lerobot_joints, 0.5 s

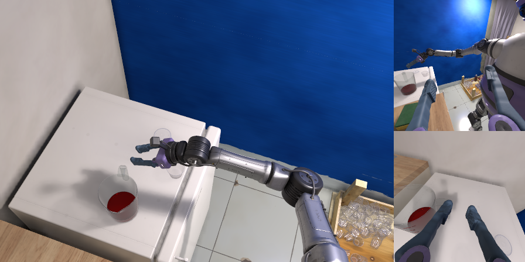R joints 26 63 -16 88 -114 38 6, 635 -512 173, 88 11 -47, 7 -99 -11, 30. L joints 56 29 -36 94 -45 79 -38, 430 51 352, -44 -90 -7, -87 40 29, 100. Torso joints 266. Camera 299 10 1271, 15 -51 -84, -94 -33 3
{"right_j1.pos": 25.9, "right_j2.pos": 62.7, "right_j3.pos": -16.4, "right_j4.pos": 88.4, "right_j5.pos": -113.8, "right_j6.pos": 38.4, "right_j7.pos": 5.5, "right_grip.pos": 30, "left_j1.pos": 55.9, "left_j2.pos": 28.6, "left_j3.pos": -36.3, "left_j4.pos": 94.3, "left_j5.pos": -44.6, "left_j6.pos": 79.3, "left_j7.pos": -38.3, "left_grip.pos": 100, "t1.pos": 266.1}

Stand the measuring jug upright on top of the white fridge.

{"right_j1.pos": 7.6, "right_j2.pos": 62.3, "right_j3.pos": -5.5, "right_j4.pos": 86.9, "right_j5.pos": -79.5, "right_j6.pos": 28.0, "right_j7.pos": -36.8, "right_grip.pos": 30, "left_j1.pos": 55.9, "left_j2.pos": 28.6, "left_j3.pos": -36.3, "left_j4.pos": 94.3, "left_j5.pos": -44.6, "left_j6.pos": 79.3, "left_j7.pos": -38.3, "left_grip.pos": 100, "t1.pos": 266.2}
